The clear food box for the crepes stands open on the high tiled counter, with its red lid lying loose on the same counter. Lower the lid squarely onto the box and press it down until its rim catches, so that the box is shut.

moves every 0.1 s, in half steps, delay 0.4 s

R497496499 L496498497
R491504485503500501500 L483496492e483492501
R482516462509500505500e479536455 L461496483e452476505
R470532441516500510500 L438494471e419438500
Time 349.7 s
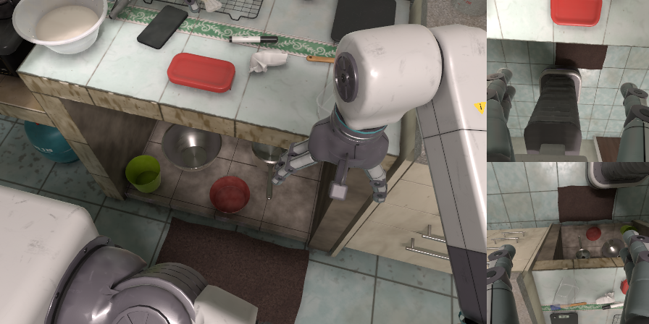C560 R535622311500600500403500526126t500425646i512574647m488574647e561605231 L464606392500600500597500475126t500575645i512426647m488426647e378587375

R460550433525500515500 L423496463e397410488
R454562444531500519500 L421494462e400406476
R455572466532500521500e388596396 L426496464e416430471
R466560489525500517500e408576430 L447500476e443460478
R478538504518498511500 L469502490e471482489
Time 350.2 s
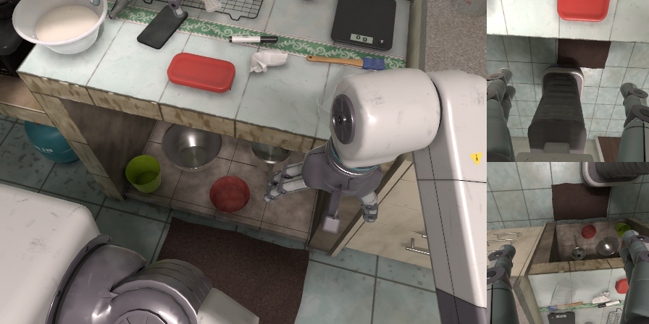C560 R531627304495600508403493525126t500425646i512574647m488574647e556611222 L456606389500600500597500474126t500575645i512426647m488426647e368582376

R489520510511498506500 L485498496e489490494
R493514508509498505500e479532503 L489496494
R491512504509498505500e479552512 L487496491
R492512502509498505500e476576529 L485498492e489494496
R495514503508498503500e468614559 L486496493e490490493
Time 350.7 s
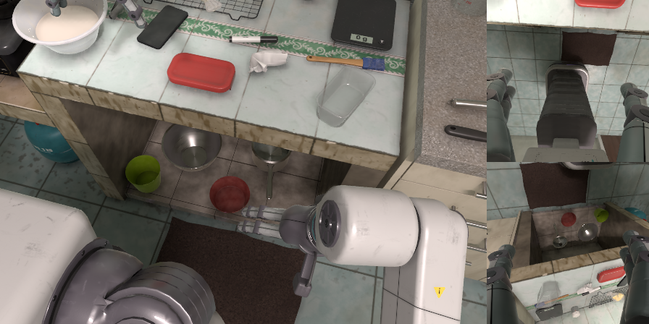C560 R522641299482594530405475521126t500425646i512574647m488574647e533631199 L442606383500600500597500475126t500575645i512426647m488426647e349566371

R492514511509496505500e463636592 L486496493e490490493
R483524525517492508500e450596554
R477538540527488510500e440526480
R470546545533486509500e436484437 L496496497
R470544549536486507500e441486450
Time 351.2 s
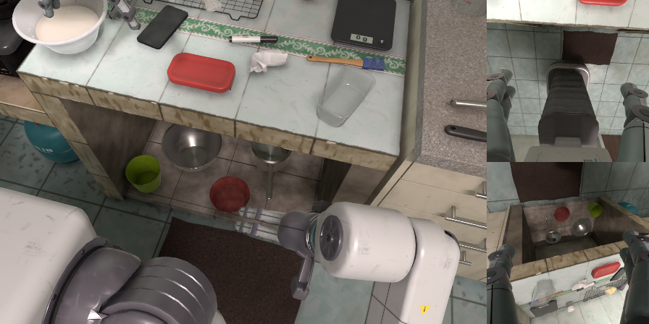C560 R521646301478590537406470517126t500425646i512574647m488574647e525648204 L440606381500600500597500475126t500575645i512426647m488426647e346564369

R473538557537484503500e455508484
R476536566536482501500e465528510
R477532575534480497500
R475530578532480492500
R473528583529478487500
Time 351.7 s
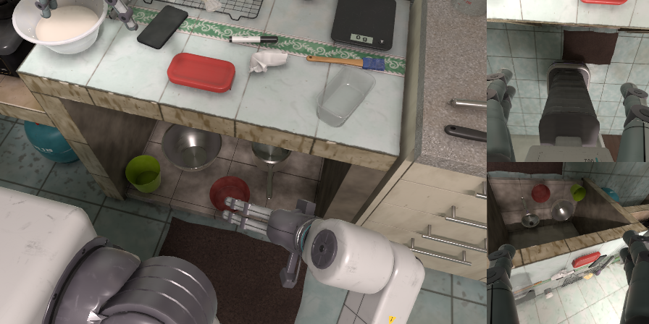C560 R515656312466577554408462498126t500425646i512574647m488574647e511658204 L439606381500600500597500475126t500575645i512426647m488426647e345563369

R472524588525476482500
R471518590517476475500
R472512588508478470500 L497498499
R473508583501478469500e592502598
R475506575495478469500e590492608
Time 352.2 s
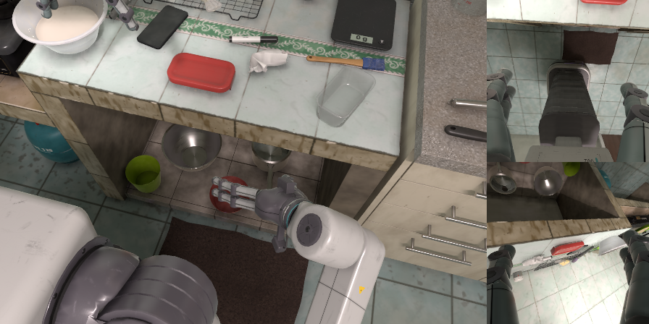C560 R508664333459563566409472470126t500425646i512574647m488574647e507665210 L439606381500600500597500475126t500575645i512426647m488426647e345563369

R477500570489478467500e591482619
R479496565487480467500
R480496560484482470500
R479496558482480471500
R480496556480480472500
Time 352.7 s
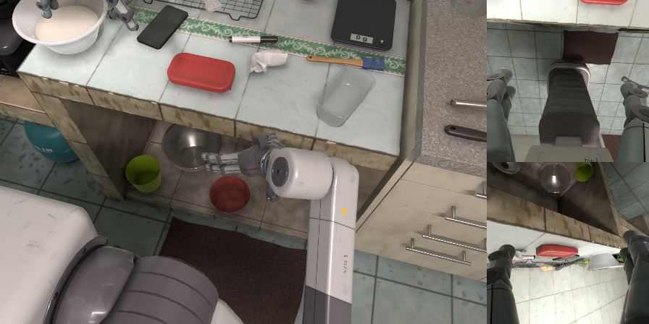C560 R502668355462571559413495451126t500425646i512574647m488574647e527667232 L439606381500600500597500475126t500575645i512426647m488426647e345563369

R480492556480480472500
R478490557479480474500
R476490557480478476500
R474490563478476477500e478464627
R473488565478476477500e484444622
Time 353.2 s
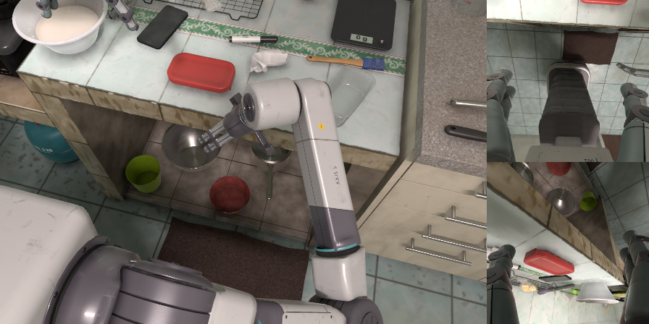C560 R498669370475588540424508436126t500425646i512574647m488574647e543660265 L439606381500600500597500475126t500575645i512426647m488426647e345563369

R473486565479476479500e485428615
R470484569480474481500e476422610
R464482579481472482500e462412613
R461480587482470484500e451404609
R459480592488470488500e440408599
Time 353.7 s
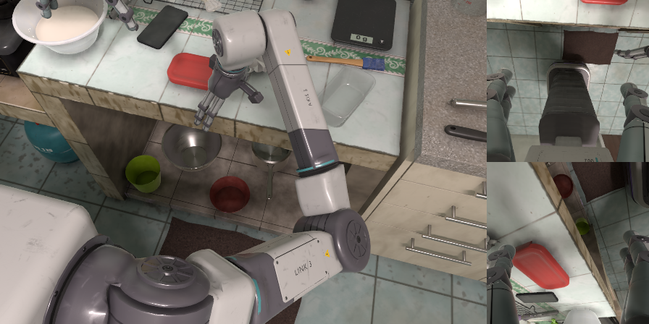C560 R493667386488598518440508420126t500425646i512574647m488574647e540651297 L439606381500600500597500475126t500575645i512426647m488426647e345563369

R458482590495472494500
R460490580498476496500
R463500568500480500500
R474516548503488501500
R482530528503494501500
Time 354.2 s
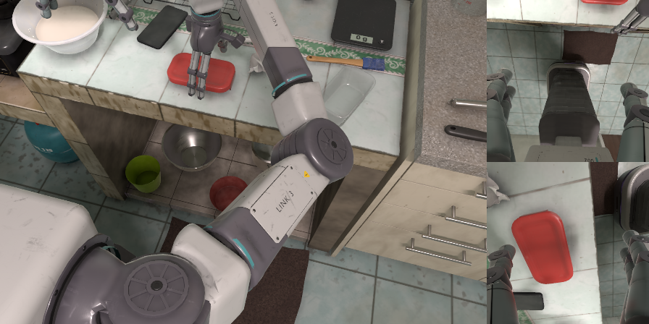C560 R484664408499600500463500407126t500425646i512574647m488574647e531629325 L439606381500600500597500475126t500575645i512426647m488426647e345563369

R492526511
hold
hold
R500498496
hold
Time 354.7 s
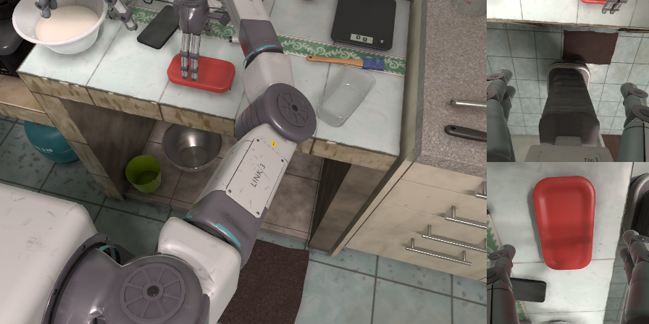C560 R477667421500600499475499403126t500425646i512574647m488574647e516622336 L439606381500600500597500475126t500575645i512426647m488426647e345563369

hold
R498496496
R498494496 L498496496
hold
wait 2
R501514497t500501500i500499500m500499500 L501496497
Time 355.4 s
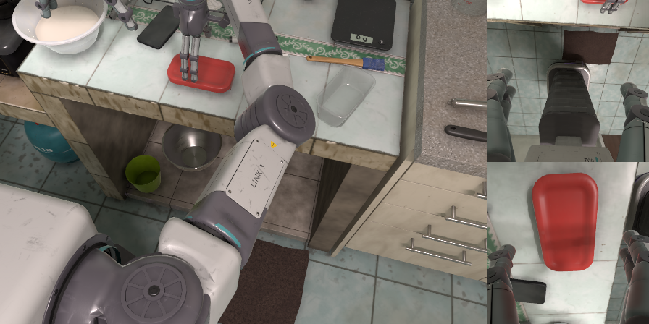C560 R477668421500600500475500403126t500425646i512574647m488574647e516623336 L439606381500600500597500475126t500575645i512426647m488426647e345563369

R501534497t500507500i500493500m500493500
R501550497t500511500i500491500m500491500
R499548498t500507503i500495502m500495502
R499544498t500499500i500500499m500500499
R499536498t500500499i500497499m500497499
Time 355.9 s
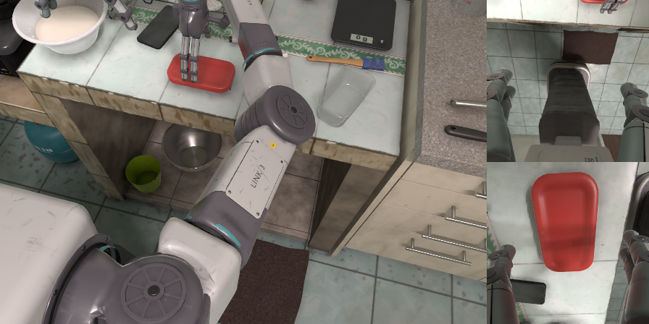C560 R477670421500600500475500403126t500426646i512573647m488573647e516623336 L439606381500600500597500475126t500575645i512426647m488426647e344563369

R499522498t500500498i500498499m500498499
R498512496t500503499i500497500m500497500
R500504496t500503501i500497501m500497501
R501500497t500515503i500488502m500488502
Rt500501500i500501500m500501500
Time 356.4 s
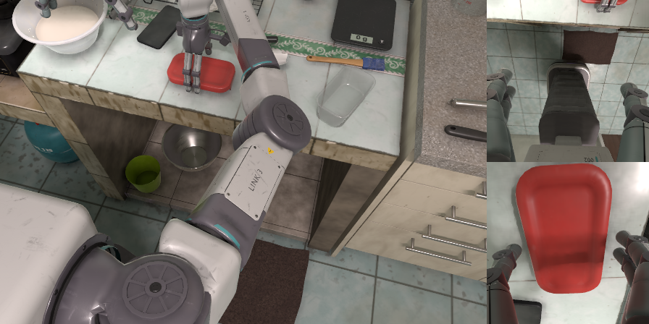C560 R477682421500600500475500403114t500433646i512564647m488564647e515628335 L439606381500600500597500475126t500575645i512426647m488426647e345563369

Rt500508501i500494501m500494501
Rt500494498i500505499m500505499
Rt500501500i500498500m500498500
Rt500500498i500500498m500500498
Rt500507499i500493499m500493499
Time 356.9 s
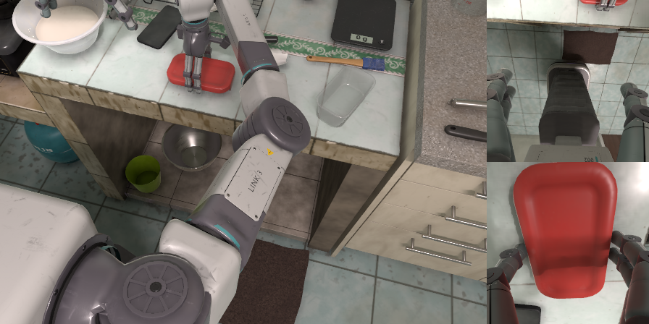C560 R477683421500600500475500403101t500441647i512559648m488559648e515628334 L439606381500600500597500475126t500575645i512426647m488426647e345563369

Rt500511499i500491499m500491499
Rt500506500i500501500m500501500
Rt500510501i500493501m500494501
Rt500521500i500483501m500483501
Rt500529498i500473500m500473500
Rt500529498i500475500m500475500
R501488497t500532497i500474499m500474499
R503472496
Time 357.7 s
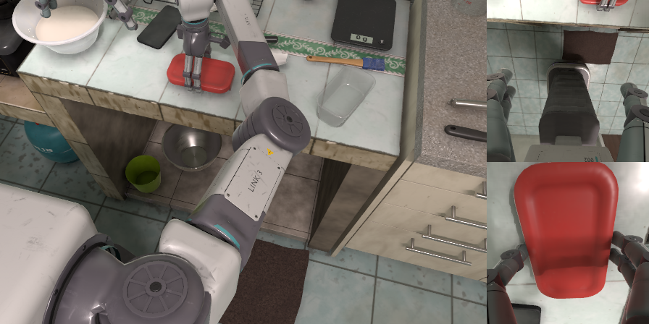C560 R477683421500600500475500403094t500445646i512557647m488557647e515628334 L439606381500600500597500475126t500575645i512426647m488426647e345563369

R506452495500496500500
R515436493500488500500
R531426490500478500500
R551424485500470500500
R564430481500466500500
R572446480499464498500
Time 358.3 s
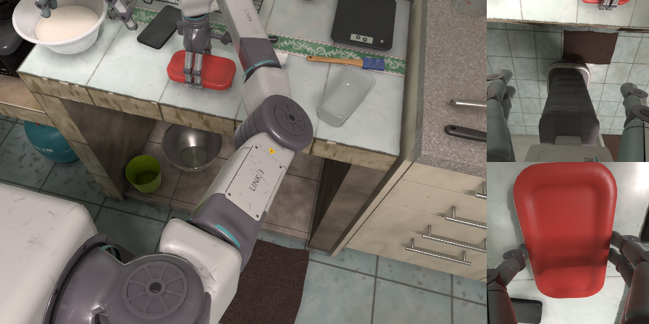C560 R478679421500600500476500403091t500446646i512554647m488554647e516627334 L439606381500600500597500475126t500575645i512426647m488426647e345563369

R581458480499462498500
R582470477500462500500
R582480477500464500500
R585488478500464500500
R583494479498468501500
